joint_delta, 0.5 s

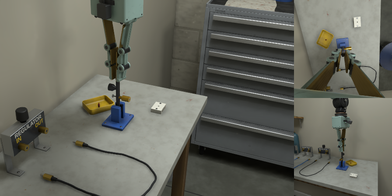R joints 26 44 93 0 42 -102, 780 -370 171, 0 0 -100, -97 25 0, 12. Torso joints 164. Camera 373 479 606, 30 -82 -48, -93 -36 3

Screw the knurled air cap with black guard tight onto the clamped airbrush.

R500499502500498968488
